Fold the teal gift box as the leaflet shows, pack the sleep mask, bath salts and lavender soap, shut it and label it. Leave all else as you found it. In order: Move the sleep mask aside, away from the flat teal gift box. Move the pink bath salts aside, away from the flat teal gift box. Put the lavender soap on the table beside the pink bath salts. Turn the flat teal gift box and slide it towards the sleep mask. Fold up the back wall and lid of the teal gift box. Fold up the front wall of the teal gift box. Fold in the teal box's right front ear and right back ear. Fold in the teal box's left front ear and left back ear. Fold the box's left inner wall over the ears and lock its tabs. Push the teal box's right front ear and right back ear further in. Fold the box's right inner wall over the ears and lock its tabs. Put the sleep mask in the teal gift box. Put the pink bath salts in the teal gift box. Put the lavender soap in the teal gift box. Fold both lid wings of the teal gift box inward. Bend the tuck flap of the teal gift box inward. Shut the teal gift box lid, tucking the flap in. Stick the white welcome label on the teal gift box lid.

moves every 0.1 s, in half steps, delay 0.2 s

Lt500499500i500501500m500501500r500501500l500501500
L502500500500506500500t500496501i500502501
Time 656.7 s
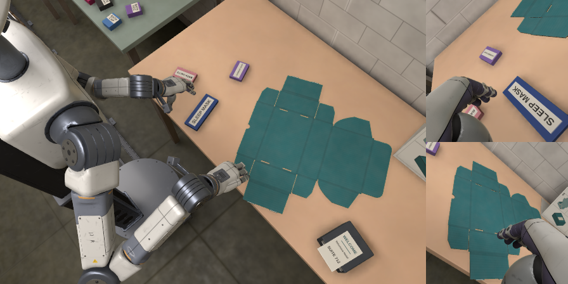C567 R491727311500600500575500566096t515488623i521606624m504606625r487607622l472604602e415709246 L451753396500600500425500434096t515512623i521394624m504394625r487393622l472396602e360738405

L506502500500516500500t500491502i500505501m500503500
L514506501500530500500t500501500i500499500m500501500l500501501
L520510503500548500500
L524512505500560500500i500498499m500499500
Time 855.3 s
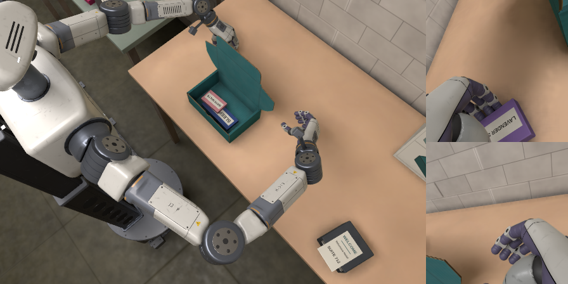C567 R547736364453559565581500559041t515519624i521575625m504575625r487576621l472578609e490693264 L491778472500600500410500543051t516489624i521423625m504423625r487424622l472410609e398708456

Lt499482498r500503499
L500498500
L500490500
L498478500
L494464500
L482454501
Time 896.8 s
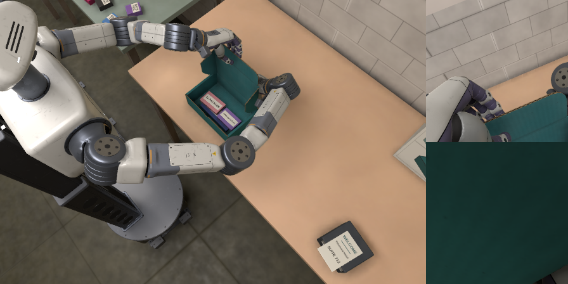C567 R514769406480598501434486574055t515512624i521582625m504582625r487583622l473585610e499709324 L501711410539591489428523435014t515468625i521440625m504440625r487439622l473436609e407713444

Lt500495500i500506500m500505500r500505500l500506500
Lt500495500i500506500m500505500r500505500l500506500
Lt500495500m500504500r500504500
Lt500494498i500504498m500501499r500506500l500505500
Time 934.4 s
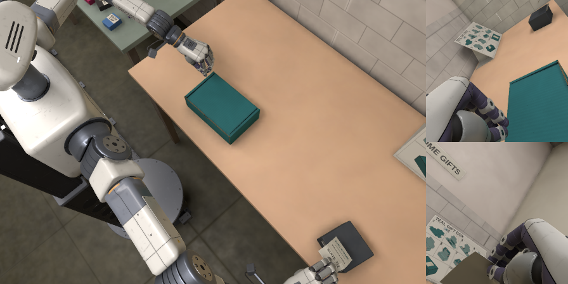C567 R561735254579543543537410520000t515544624i522554625m505554625r488548620l472552610e474672244 L474739417528595485416531544000t514460624i521450626m504450625r487449622l473447609e373682477

hold
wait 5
Rt502516494m500491495
hold
hold
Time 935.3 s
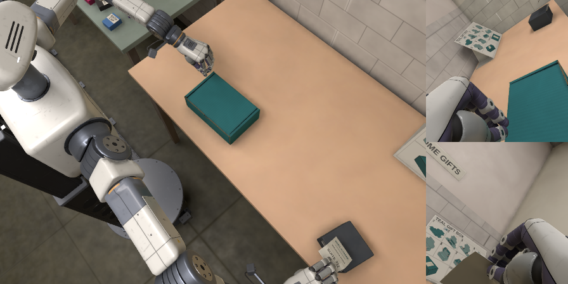C567 R561735254579543543537410520000t515544624i522554625m505554625r488548620l472552610e474672244 L474739417528595485416531544000t514460624i521450626m504450625r487449622l473447609e373682477

hold
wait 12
R497500516500498500500
R494500536500496500500
R488498571498492502500
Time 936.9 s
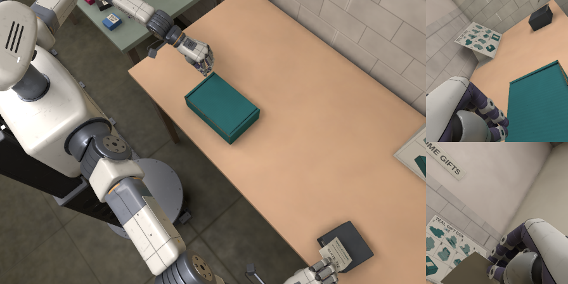C567 R561735254579543543537410520000t515544624i522554625m505554625r488548620l472552610e474672244 L474739417528595485416531544000t514460624i521450626m504450625r487449622l473447609e373682477

R484498595498490502500
R481498615498486502500
R479498623498486504500
R481498627498486504500
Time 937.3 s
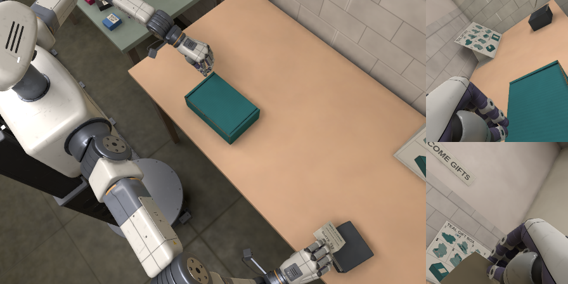C567 R558735269577544547537410523000t515544624i522554625m505554625r488548620l472552610e472669243 L474739417528595485416531544000t514460624i521450626m504450625r487449622l473447609e373682477

R479498625496484504500
R479498625498484502500
R479498625498484502500
R479498627498486504500
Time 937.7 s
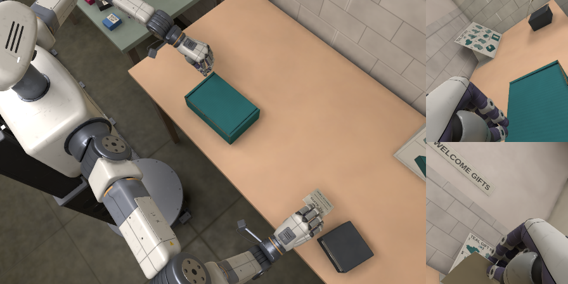C567 R554735294571547553537412529000t515544624i522554625m505554625r488548620l472552610e471668243 L474739417528595485416531544000t514460624i521450626m504450625r487449622l473447609e373682477

R479498623496486504500
R471498620498486502500
R461498617500488500500
R442498606504492498500
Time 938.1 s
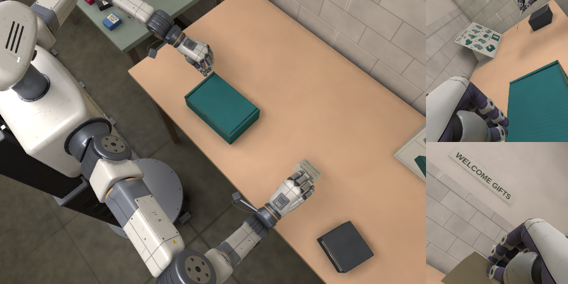C567 R548734321564549560535413534000t515544624i522554625m505554625r488548620l472552610e475671245 L474739417528595485416531544000t514460624i521450626m504450625r487449622l473447609e373682477

R428498596506496496500
R413500591508500494500
R407500590508500492500t503515494i498488495m500491495
R405500588508500492500
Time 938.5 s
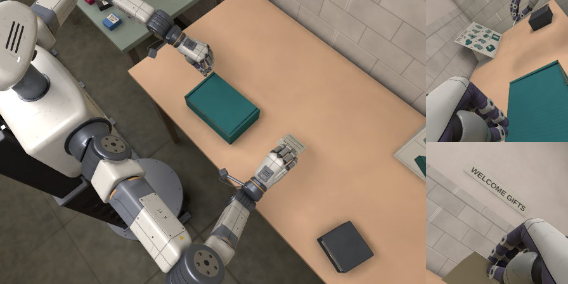C567 R537734339562546563533411533000t515544624i522554625m505554625r488548620l472552610e478675247 L474739417528595485416531544000t514460624i521450626m504450625r487449622l473447609e373682477

R407500586508500492500
R407500588510500491500e539562552
R405500588510500491500e542570566
R407498590508500492500
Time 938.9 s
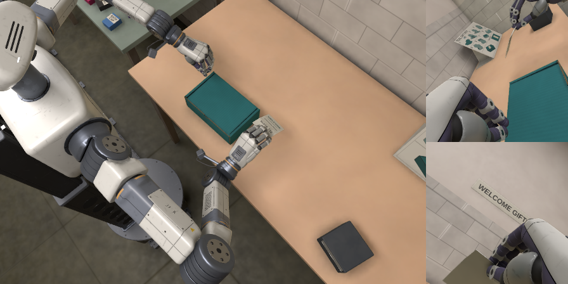C567 R519733356565539565528408528000t515543624i520554625m504553624r488548620l472552610e483684253 L474739417528595485416531544000t514460624i521450626m504450625r487449622l473447609e373682477

R407500588508500494500
R407500586508500494500
R411502581508500492500
R424512571506500492500
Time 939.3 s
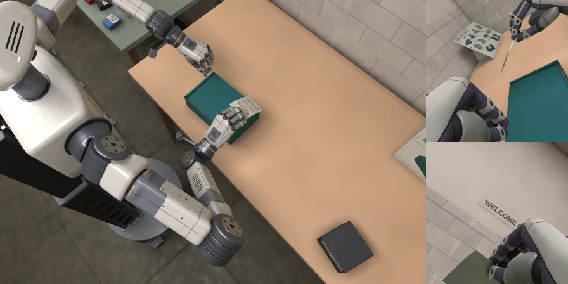C567 R500733374567532566523405523000t515543624i520554625m504553624r488548620l472552610e490699267 L474739417528595485416531544000t514460624i521450626m504450625r487449622l473447609e373682477

R443524555506500494500e498566572
R466536532t502515494
R485542513
R496538502
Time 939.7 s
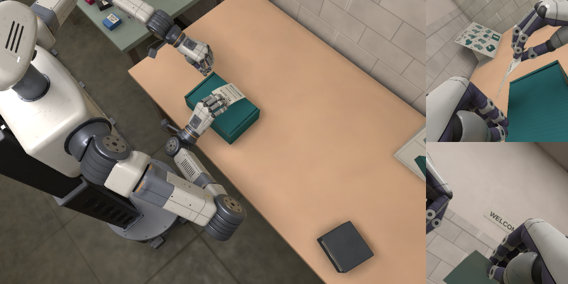C567 R486736386569526567519403518000t515543624i520554625m504553624r488548620l472552610e491716283 L474739417528595485416531544000t514460624i521450626m504450625r487449622l473447609e373682477

R500528500
R500514500
R500506500
hold
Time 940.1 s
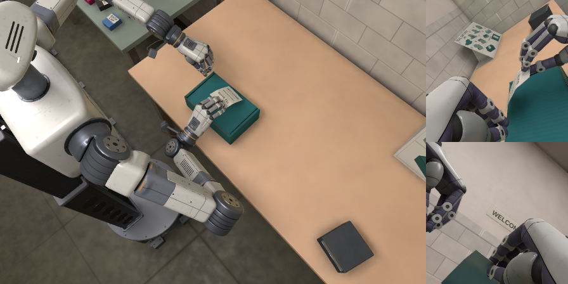C567 R485742387569526568518403518000t515543624i519554625m504553624r488548620l472552610e490720287 L474739417528595485416531544000t514460624i521450626m504450625r487449622l473447609e373682477

hold
hold
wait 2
Rt501515494
hold
